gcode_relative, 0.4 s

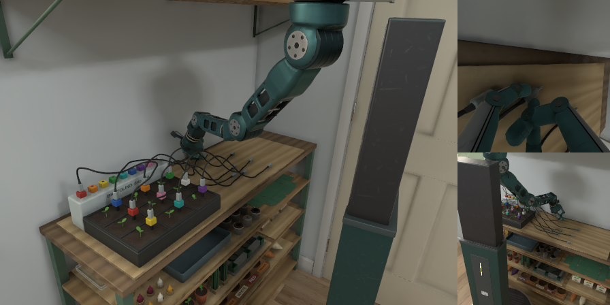R 598 -311 887, 19 -63 -75, -61 -67 42, 15, tips 0 -13 155, -18 -11 99, -12 7 150. Base. Camera -101 779 1476, 41 -82 -41, -89 -46 3

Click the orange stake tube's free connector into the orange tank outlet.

G91 G1 X1.8 Y30.8 Z78.1 A-1.0 B-18.9 C-2.3 S0.7
